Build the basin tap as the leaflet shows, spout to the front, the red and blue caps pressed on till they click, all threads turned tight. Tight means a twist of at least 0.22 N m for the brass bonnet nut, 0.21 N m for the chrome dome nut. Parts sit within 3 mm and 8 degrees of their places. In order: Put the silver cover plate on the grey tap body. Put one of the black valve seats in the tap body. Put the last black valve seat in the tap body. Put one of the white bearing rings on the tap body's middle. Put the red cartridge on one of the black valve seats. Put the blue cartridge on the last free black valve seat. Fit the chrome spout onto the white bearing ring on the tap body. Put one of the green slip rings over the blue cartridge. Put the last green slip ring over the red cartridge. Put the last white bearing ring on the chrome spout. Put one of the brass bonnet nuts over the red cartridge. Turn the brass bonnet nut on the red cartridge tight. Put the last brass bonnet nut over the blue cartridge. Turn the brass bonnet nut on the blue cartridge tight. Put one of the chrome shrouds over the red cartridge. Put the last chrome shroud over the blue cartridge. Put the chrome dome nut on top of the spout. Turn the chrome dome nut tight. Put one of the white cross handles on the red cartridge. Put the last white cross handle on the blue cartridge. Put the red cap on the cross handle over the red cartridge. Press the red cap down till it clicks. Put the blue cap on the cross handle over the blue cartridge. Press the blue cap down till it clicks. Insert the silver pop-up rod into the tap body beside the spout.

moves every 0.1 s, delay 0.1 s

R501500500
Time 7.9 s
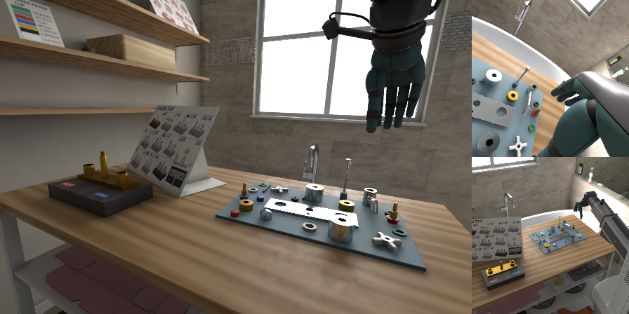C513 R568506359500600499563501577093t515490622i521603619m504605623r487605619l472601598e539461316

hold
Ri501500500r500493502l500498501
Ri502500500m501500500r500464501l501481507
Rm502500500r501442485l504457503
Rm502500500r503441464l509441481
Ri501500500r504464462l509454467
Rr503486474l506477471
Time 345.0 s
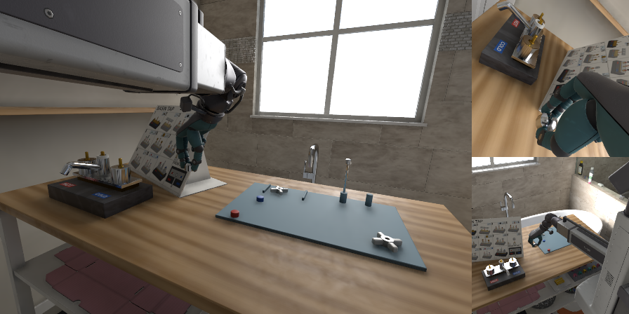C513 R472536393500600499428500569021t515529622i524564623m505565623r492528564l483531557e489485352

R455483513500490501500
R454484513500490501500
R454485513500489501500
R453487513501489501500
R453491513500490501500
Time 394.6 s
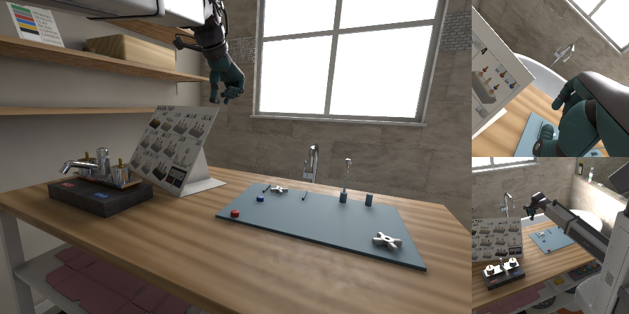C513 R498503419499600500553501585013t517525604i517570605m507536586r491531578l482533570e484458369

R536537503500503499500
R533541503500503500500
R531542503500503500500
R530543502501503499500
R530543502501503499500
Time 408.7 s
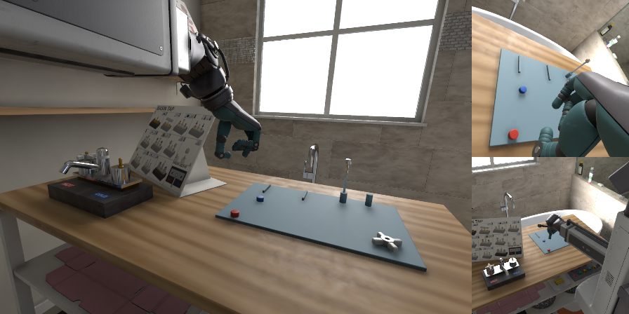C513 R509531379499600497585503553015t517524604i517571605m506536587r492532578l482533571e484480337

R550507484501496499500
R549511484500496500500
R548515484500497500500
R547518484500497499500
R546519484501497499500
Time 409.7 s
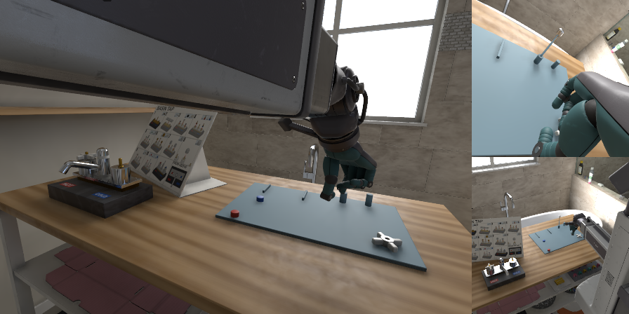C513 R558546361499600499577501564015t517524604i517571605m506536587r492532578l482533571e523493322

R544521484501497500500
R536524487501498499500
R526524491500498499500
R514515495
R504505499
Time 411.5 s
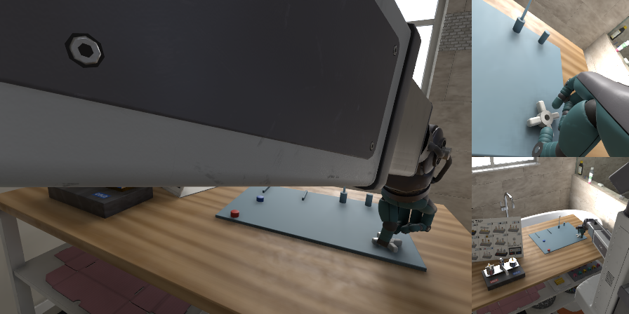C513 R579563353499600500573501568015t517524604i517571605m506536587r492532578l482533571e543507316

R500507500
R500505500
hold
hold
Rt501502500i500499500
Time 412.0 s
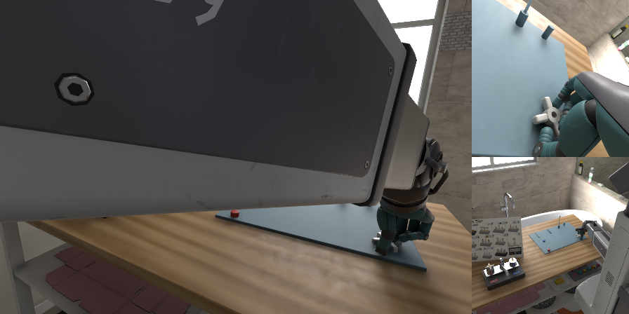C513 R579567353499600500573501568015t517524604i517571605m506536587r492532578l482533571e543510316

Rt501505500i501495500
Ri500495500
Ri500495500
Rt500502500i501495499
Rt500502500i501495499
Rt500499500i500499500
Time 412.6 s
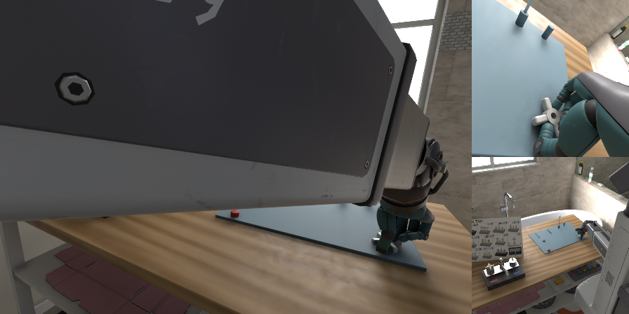C513 R579567353499600500573501568007t518529604i518565605m506536587r492532578l482533571e543510316

Rt500500499i500498499m500500499r500499499l501500499
Rt500503498i500496498m500498496r500499496l501499496
Rt500504498l502499496
Rt500505499i501495498m500498496r500499496l502499496
R501497501m500498496r500499496l502500496
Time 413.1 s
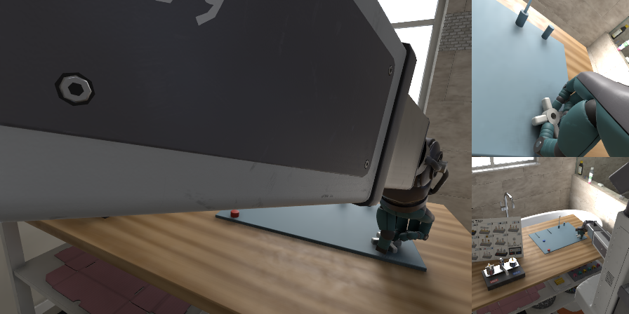C513 R579567353499600500573501568005t518530604i518563605m506535584r492531575l482532567e543510316

R499492501t500504498m500498496r500499496l501499496
R490487503500501500500i501495498m500499496r500499496l501499496
R480485507500502500500m500499496r500499496l500499496
R466484511500503500500m500499496r500499496
R456484514500504500500m500499496r500499496l500500498
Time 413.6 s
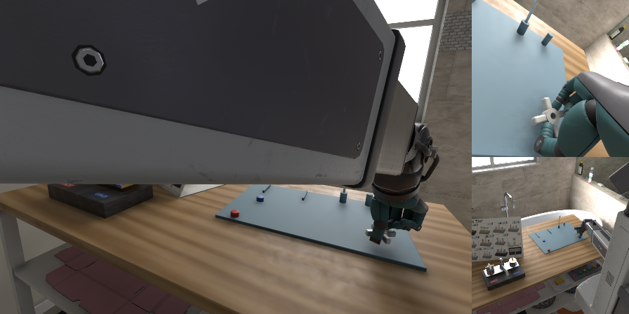C513 R573561356499600500575501566003t518530604i518563605m507532577r492529569l483530560e535504318

R451484516500504500500m500499496r500499496l501501498
R451485516500504501500
R452485515500504501500m500500497r500500497l500501499
R452485516500504501500
R452486517500504501500
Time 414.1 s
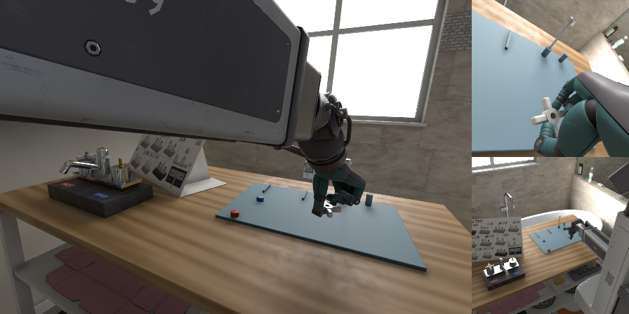C513 R549553363500600500580500561002t518530604i518563605m507531572r492528565l484531557e515498324

R452486518500504500500m500501499r499501498
R452486520500504500500
R453487521500504501500
R454488522500504501500
R454488522500504501500
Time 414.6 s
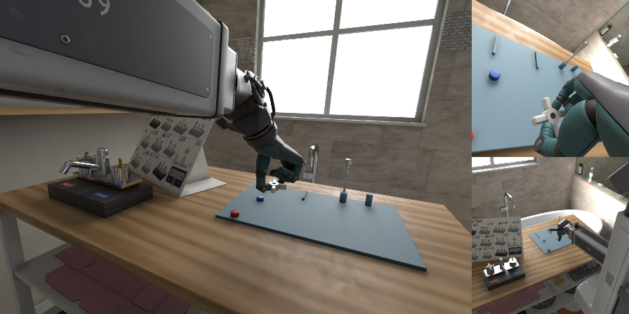C513 R520544375500600500585500553003t518530604i518563605m507532570r492529564l483531556e487491335

R453489521500504501500
R452489519500504501500
R452488516500504501500
R451489513500504501500
R450489512500504501500
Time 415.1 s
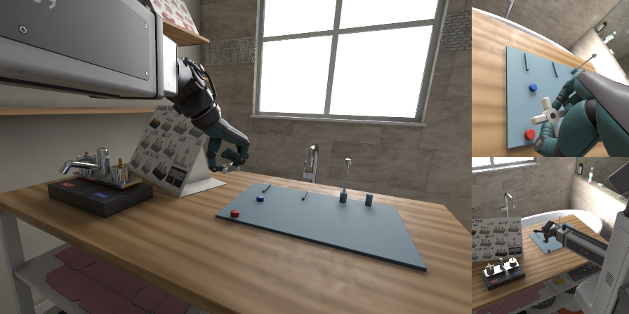C513 R496538385500600500589500546003t518530604i518563605m507532570r492529564l483531556e469487344

R450490512500504501500
R451492512500504501500
R450494512500504501500
R449495512500504500500
R449497511500504501500
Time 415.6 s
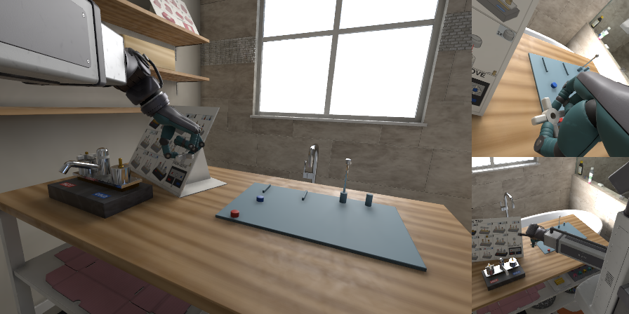C513 R465533393501600500592499538003t518530604i518563605m507532570r492529564l483531556e440482354

R449499511500504501500
R450500511499504501500
R449500512499504501500
R450500511500504501500
R459504509500503501500
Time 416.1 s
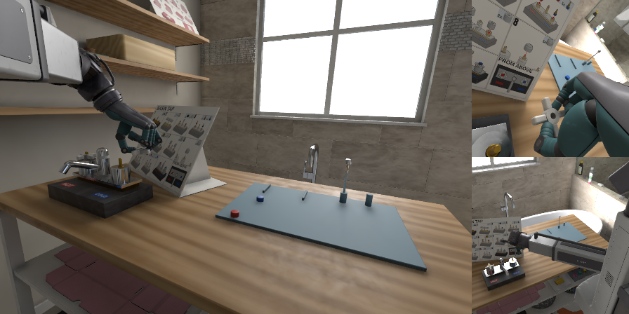C513 R439533399501600500595499531003t518531604i518563605m507532570r492529564l483531556e420482362

R471508507500502501500
R486507504
R497502501
hold
hold
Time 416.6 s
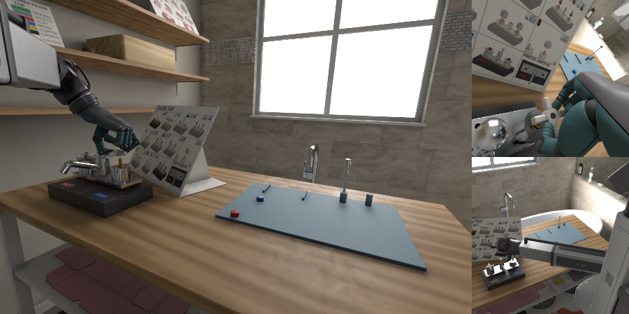C513 R425535402500600500596500528003t518531604i518563605m507532570r492529564l483531556e408484366

hold
hold
R502502501497500502500
R503505501495500503500
R503506501495500503500
R502505500
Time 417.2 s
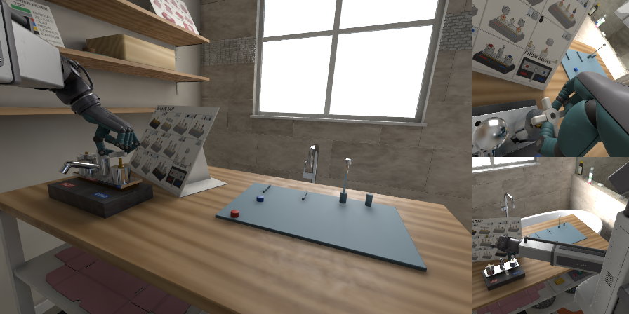C513 R425536402498600497596503528003t518531604i518563605m507532570r492529564l483531556e409484368

R502504500499500501500
R501504500
hold
hold
hold
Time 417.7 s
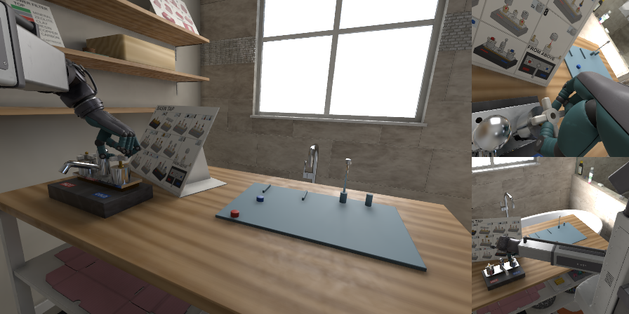C513 R426539402496600494596505528003t518531604i518563605m507532570r492529564l483531556e410485369

R502504500
R502508500
R501509500t500504497
R501508500
hold
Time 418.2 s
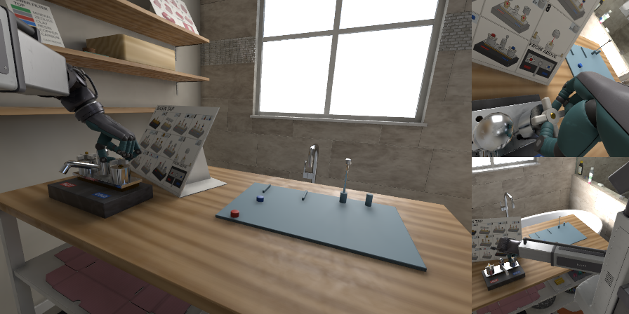C513 R426542402496600494596505528002t518531604i518563605m507532570r492529564l483531556e410489369

hold
R501500501
hold
Rt500503498i500496499r500500499
Rt500501499i500499499
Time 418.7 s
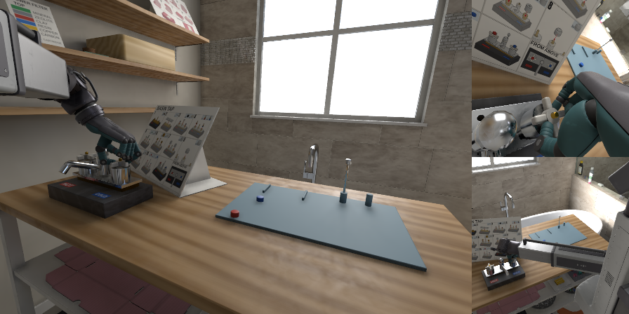C513 R426543402496600494596505528002t518531604i518564605m507532570r492529564l483531556e410489369

Rt500499500i500501500r499500500
Rr499500500
Rt500498500r500500499
Ri500501500r500500499
Rt500496500i500503500
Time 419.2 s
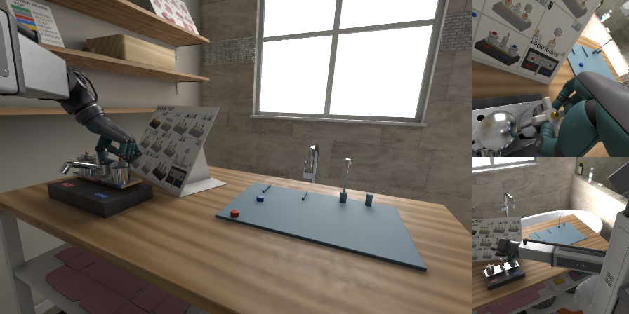C513 R426543402496600494596505528005t518529604i518565605m507532570r491529565l483531557e410489369

Rt499496500i499506500m500501505r500500503l500500502
R502499500i499504500m500502510r500499505l500499506
Rt499499500m500502511r500502509l500500509
Rm500502510r500502507l500500505
Rm500501503r500501504l500502508
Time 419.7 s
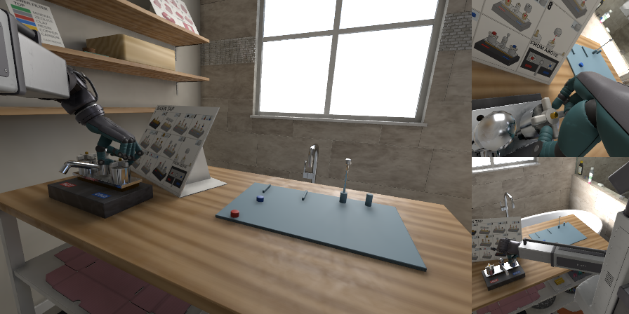C513 R426542402496600494596505528012t517525604i517570605m507534581r492529572l482531563e410489369

R501499500i500499500m500501503r500501504
R501498500m500501503l500501502
R502496500i500499500l500501502
R507487499500498500500i500501500
R515480497500496500500i500501500m500501501
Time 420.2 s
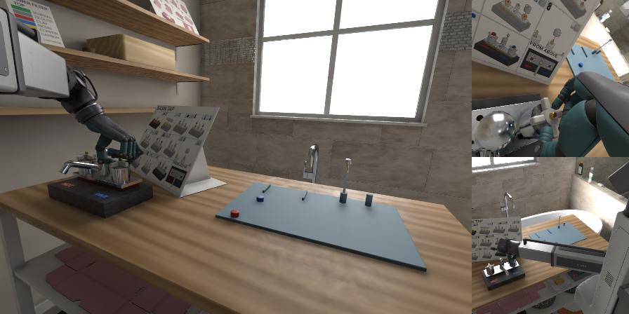C513 R426541402496600494596505528013t517525604i517570605m507535586r492531577l482532569e411486369

R530485493501492500500l500500501
R543495490501489500500l500500501
R549501489501488500500
R549504489501487499500l500500501
R548507490502487499500
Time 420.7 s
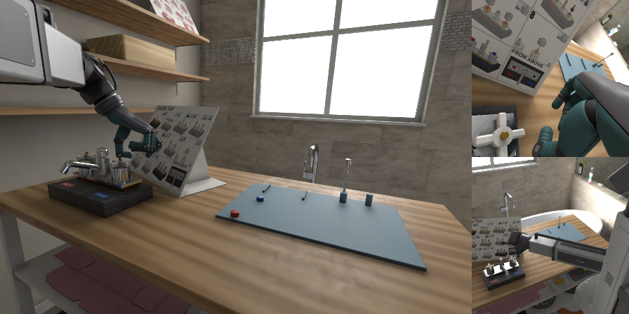C513 R445536397497600495589505545014t517525604i517571605m507536587r492531578l482532570e431484357

R548511491502488499500
R548513492501488499500
R548514492501488500500
R548515492502488500500
R547515491502488500500
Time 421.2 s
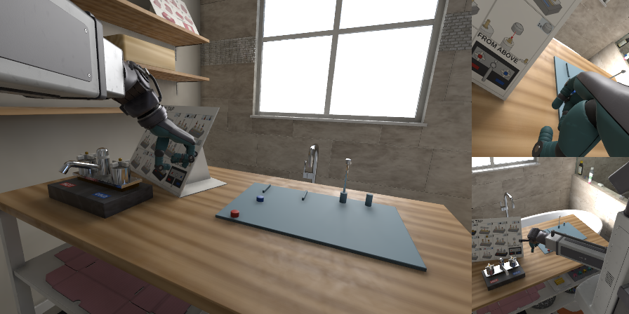C513 R471543391498600496576504565014t517525604i517571605m507536587r492531578l482532570e456490346

R547516489502488499500
R545517487501487499500
R544517485501487500500
R543518484502488500500
R535521486501491500500
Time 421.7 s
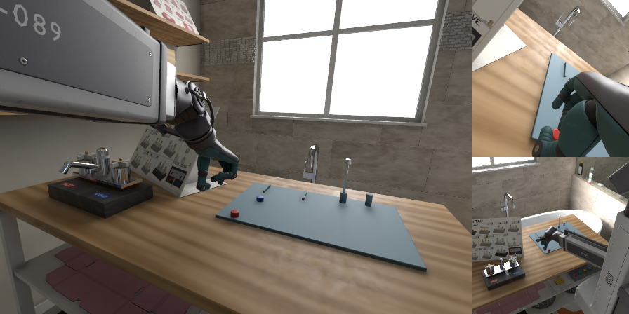C513 R495552384499600499558502582014t517525604i517571605m507536587r492531578l482532570e479498334

R524523490500493500500
R513515495
hold
hold
hold
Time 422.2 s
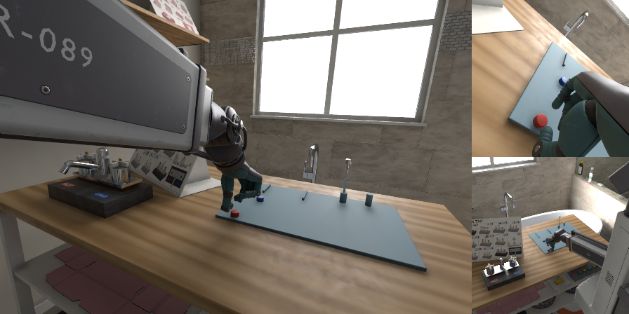C513 R504560380499600500551501586014t517525604i517571605m507536587r492531578l482532570e485503332

R501508501
R501516501
R501515501
R500510501
R500507501
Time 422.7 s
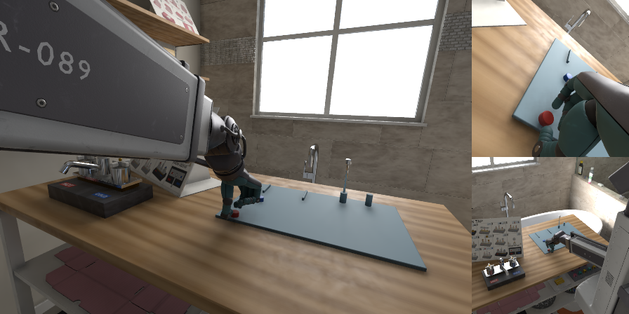C513 R504565381499600499551501586014t517525604i517571605m507536587r492531578l482532570e485508332

R501505500
hold
hold
Rt500502500i500498500
Rt500505500i500495500
hold
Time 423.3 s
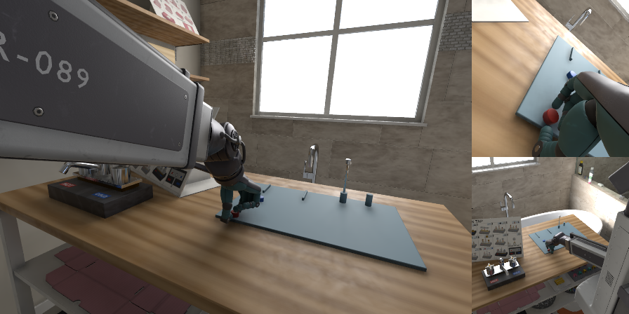C513 R504567381499600499551501586013t517525604i517570605m507536587r492531578l482532570e485509332

Ri501495500
Rt500502500i501495499
Ri501495499
Rt500498499i500499499
Rt500501499i500498499m500499498r500500498l501500499
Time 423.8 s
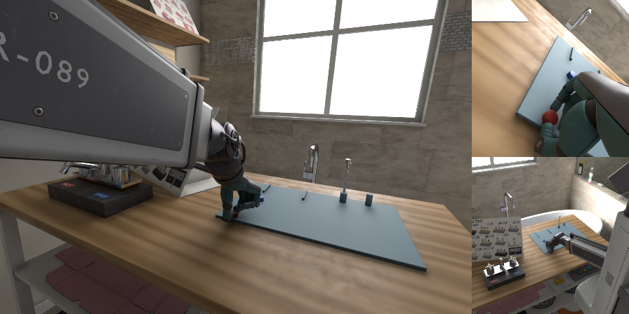C513 R504567381499600499551501586005t517530604i518563605m507536587r492531578l482532570e485509332

Ri500497498m500498496r500499496l501499496
R501496500t501504499i501496499m500498496r500499496
R500491501m500498496r500499496l501499496
R494484503501499500500t501504499i501496499m500498496r500499496l501500496
R486477505500498500500t500503499i500496498m500498496r500499496l501500496
